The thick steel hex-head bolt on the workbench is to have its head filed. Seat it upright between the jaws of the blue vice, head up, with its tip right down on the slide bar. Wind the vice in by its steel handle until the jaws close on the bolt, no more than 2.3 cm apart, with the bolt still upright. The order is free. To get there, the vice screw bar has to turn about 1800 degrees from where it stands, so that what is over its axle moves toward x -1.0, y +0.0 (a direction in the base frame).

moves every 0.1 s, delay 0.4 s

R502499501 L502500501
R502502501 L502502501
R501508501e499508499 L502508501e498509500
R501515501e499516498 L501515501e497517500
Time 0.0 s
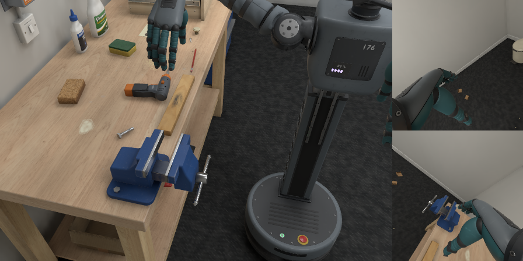C544 R485608428500600500476500403096t515488623i521606624m504606625r487607622l472604602e508593505 L580600360500600500523500597096t515512623i521394624m504394625r487393622l472396602e647580398

R502521501e499522499 L501522501e498521499
R502524501e499524501 L502525501e500522498
R502522501e499522500 L502522501e500521499
R502518501e499519499 L502518501e498519500
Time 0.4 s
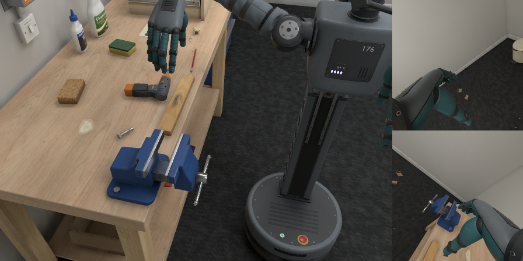C544 R485613428500600501476501403096t515488623i521606624m504606625r487607622l472604602e508597505 L580605360500600500523500597096t515512623i521394624m504394625r487393622l472396602e647584398

R501517501e500518498 L501517501e497519500
R501518501e500519498 L501518501e497520500
R501519501e499520499 L501519501e498520500
R502518501e499519499 L502518501e499519500
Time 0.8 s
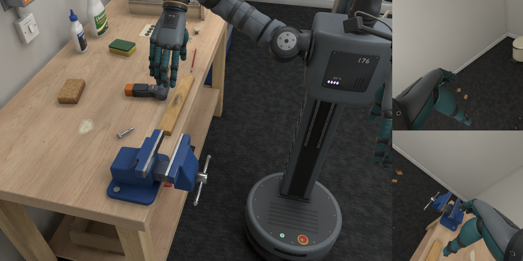C544 R485622428500600500476500403096t515488623i521606624m504606625r487607622l472604602e508607505 L581614360500600500523500597096t515512623i521394624m504394625r487393622l472396602e647593398

R502515501e500517498 L502516501e498518501
R502509501e501512497 L502510501e496514503
hold
hold
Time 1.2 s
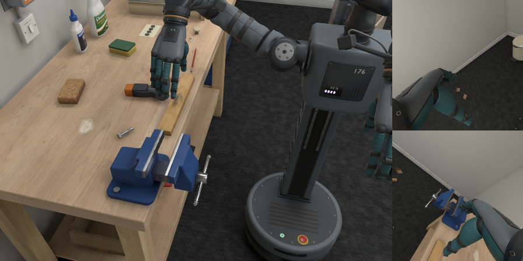C544 R485630428500600500476501403096t515488623i521606624m504606625r487607622l472604602e508615505 L580622360500600500523500597096t515512623i521394624m504394625r487393622l472396602e647601398

hold
hold
hold
R501500501 Lt502490502i501492497m500511501r500507501l500508504
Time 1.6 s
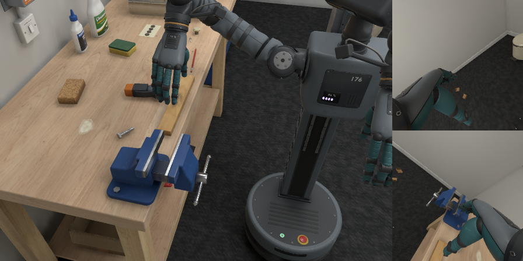C544 R485633428500600501476501403096t515488623i521606624m504606625r487607622l472604602e509618504 L581624360500600500523500597096t515512623i521394624m504394625r487393622l472396602e647605398

Lt503484502i502494497m500515501r499515503l498511506
Lt503480502i503494497m499515501r497515503l496513506
Lt503481500i502494497m499515499r496515501l497513505
Lt502484499i501494497m500515498r498515500l498514504
Li501494497m501514498r500515499l499514503
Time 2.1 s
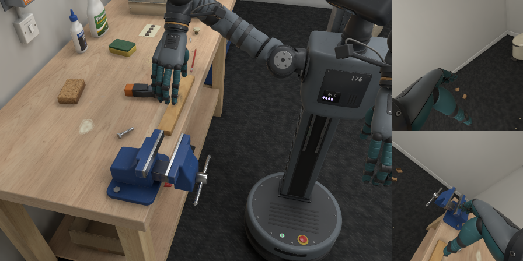C544 R485633428500600501476501403096t515488623i521606624m504606625r487607622l472604602e509618504 L581625360500600500523500597095t516506625i522391623m504400626r487397622l472400605e647605398

Li501494497m501514496r502514498l500514502
Lt500499500m501514496r502514497l502513501
Li500494497m501513495r502514497l504512500
Li500494497m500513494r502513496l505512499
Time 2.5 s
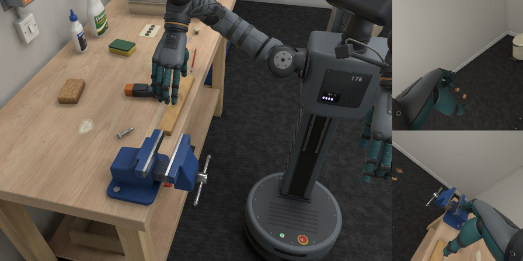C544 R485633428500600501476501403096t515488623i521606624m504606625r487607622l472604602e509618504 L581625360500600500523500597063t519483625i524389622m503420625r484418624l468418611e647605398

Li500494497m500512494r502513495l505512498
Li500494497m500511493r502513494l505512497
Li501494496m500511492r501512493l505512497
Li501495496m500510492r501512493l504511496
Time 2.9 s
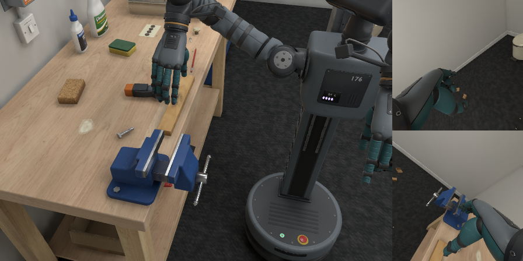C544 R485633428500600501476501403096t515488623i521606624m504606625r487607622l472604602e509618504 L581625360500600500523500597055t520481625i524384620m505438619r486437621l470435613e647605398

L502499502i501494496m501509491r501511492l504511495
L503499502i501492494m501509491r502510492l504510494
Li501493494m500508490r502510491l504508495
Li500495496m500507490r501509490l504506495
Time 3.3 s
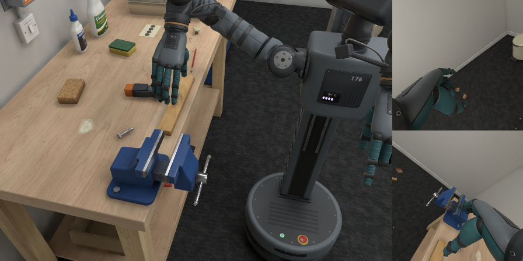C544 R485633428500600501476501403096t515488623i521606624m504606625r487607622l472604602e509618504 L581625360500600500523500597050t520481625i525376615m505454609r488455612l477452609e647605398

Lm500506490r501508490l503504496
Li500495496m500506490r501507490l503503497
Rm500499500 Li501495496m500505490r501507489l503502497
Ri498500500m500485500r500492501l500499501 Li501495495m500503491r501505490l503502497
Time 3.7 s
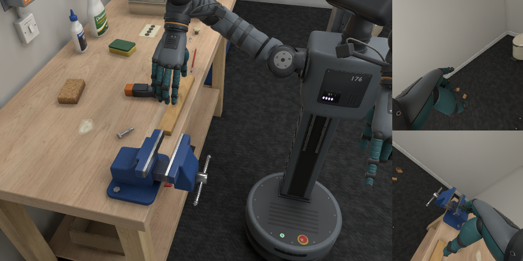C544 R485633428500600501476501403096t515488623i521606624m504606625r487607622l472604602e509618505 L581624361500600500523500597048t520481625i526370611m505464598r491466602l480463602e647605398

Ri496500500m500453485r500462496l502480507 Li501495495m500501493r500503492l502501497
Ri495500500m501445465r502438471l505448498 Li500496495m500499495r500501494l502501497
Rm502460454r502448450l507438471 Li500496495m500498496r500500495l502500497
Ri498500500m502484465r503476452l505461452 Li500496495m500498496r500499495l503501497
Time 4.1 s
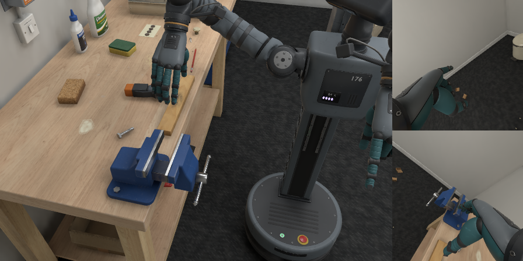C544 R485633428500600501476501403096t515488623i521606624m504605625r487606622l472604602e509618504 L581624361500600500523500597048t520481625i526364605m505471584r492475589l481468598e647605398

Rr501496474l502488464 Lm500498496r500499496l503501497
Rl500501484 Lm500498496r500499496l503501496
Rr500500498 Li501496495m500498496r500499496
R500501501500502500500t500505501i500495501r500500499l500500497 L500501502500501501500i501496495m500498497r500499496l502500497
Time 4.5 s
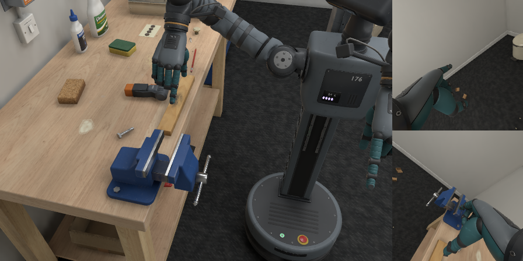C544 R485633428500600501476501403072t515488623i516604624m505546584r490541582l478542588e509618505 L581624361500600500523500597050t520481625i526360602m505470577r492476581l481470593e647605398

R498502501500505500500t500511501i500489501 L498504504500502502500i501496495m500498497r500499496l502500496
R493505502500511500500t500512501i500488501 L495508508501504504500m500497497r499499496
R488510502500517500500t500513500i500488500 L491512512502507507500i500499499m500497497r499498496l502501496
R484513502500522500500t500512500i500487500 L486517515503511509500m500497497r499498496l502501496
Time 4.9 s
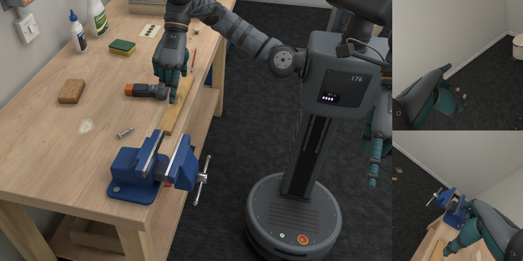C544 R485633428500600501475501403070t515489623i515604624m506544574r490540567l478539561e509618505 L581625361500600500524500597054t520481625i527356597m505467572r492475575l482472589e647605398

R482515503500526499500t500513500i500487500 L481521518503513512500m500497497r500498496l502501496
R481516503500528499500t500513500i500487500 L479524521503515514500m500497497r500498497l502500496
R480516503500529500500t500511500i500488500 L478526523504516514500r500498497l502500496
R480516503500529500500t500509500i500495500 L477526523504516514500r499497497l502500496
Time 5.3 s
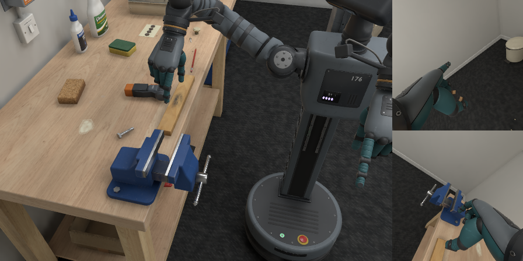C544 R479637429501600501452501412045t515505624i515587625m506544574r490540566l478539560e510617506 L576630365491599504535500594057t520481625i527354594m505463567r491473570l482473584e651609395

R480515503500528500500t500507500i500496500e503484488 L477526523504516514500m500499499r499497497l502500496
R480516503500528500500t500505499i500492499m500500499r500500499 L477526523504516514500r499497497l502499496
R480516503500529499500t500499500i500499500m499500500r500500499 L477526522504515514500r500497497l502499496
R480515503500529499500t500503500i500497500m499500500 L477527522504515514500r500497497l502499496e499533494
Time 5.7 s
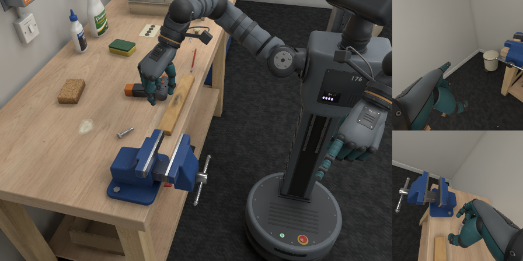C544 R471644429502600500423502437025t515518624i515573625m506544574r490540566l478539560e512612505 L566640374474596512553504585058t520481625i527354594m505460565r491470566l482473580e655621389

R480515503500528500500t501513497i501489497m500500498r500500498l501501498 L477527523504516514500r500497497l502499496
R480516503500528500500t500502500i500498500m501500500r500500501l501500500 L477527522504516514500r499497498l501499496
R480516503500529500500t499496501i499504501r500500501 L476527522504516514500l501499496
R480516503500529500500i499508502l500500501 L476527521504515514500l501499496
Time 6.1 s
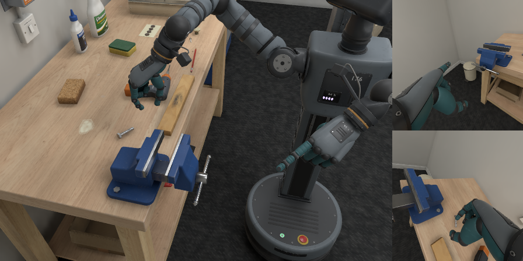C544 R462651430504600500403504476018t515523624i516569625m506544574r490540566l478539560e512606497 L554652384459588525570512570059t520481625i527354594m505460564r491466562l483473575e656636385

R481516503500528499500 L477527521504515514500l501499496
R481517503500527499500e492506464 L478526519503513512500l501499496
R482518503500526500500e493509463 L480524516502510510500l501499496
R484519503500523500500e493513466 L483521513502508508500l501499496
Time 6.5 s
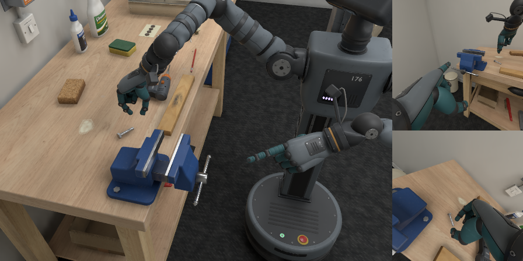C544 R452659431504600498402504520015t515525624i515567625m507544574r490540566l479539559e509606485 L542663395450576542582525552059t520481625i527354594m505460564r490463559l482472570e651653385

R487520503500518500500 L488516509501505505500l500498497
R491518502500512500500 L492511506500502502500l500498497
R495514502500506500500 L496507504l500498497
R499507502500502501500 L499503502l500498497
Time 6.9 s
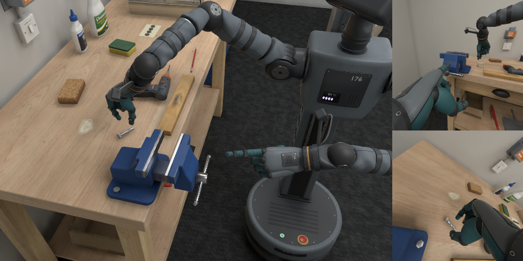C544 R443667432504600497418505558018t515523625i515570626m507544574r490540566l479539560e505609470 L532675403447565555585537538059t520481625i527354594m505460564r490462559l482471566e643668390

R501502501 Ll500498497
R502499501499500500500 Ll500498497
R502499501 Ll500498497
R502499501500500500500 Ll500498497
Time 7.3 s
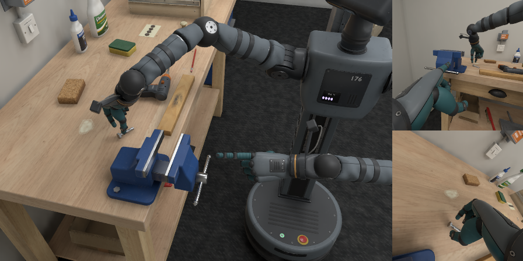C544 R438675433504600497429505570018t515523625i515570626m507544574r490540566l479539560e504614464 L528679405447563557585539536059t519481625i527354594m505460564r490462559l480468561e640671392

Ll500498497
Ll500497498
Ll500497498
hold
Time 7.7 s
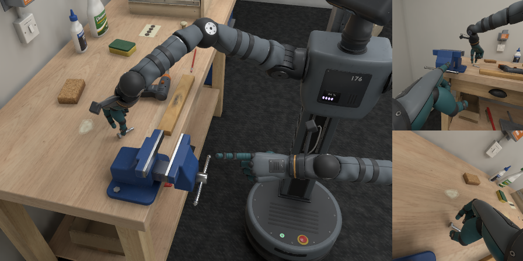C544 R438675432504600496429506570018t515523625i515570626m507544574r490540566l479539560e503614464 L528679405447563557585539536059t520481625i527354594m505460564r490462559l480466558e640671392

R503498502
hold
hold
L501500501
hold
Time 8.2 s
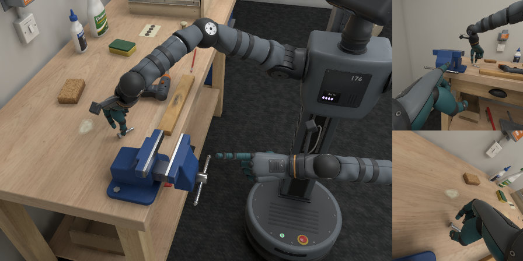C544 R439674433504600496429505570018t515523625i515570626m507544574r490540566l479539560e504614464 L528679405447563557585539536059t519481625i527354594m505460564r490462559l479462555e640671392

hold
R502502501
R501507501
R500511502
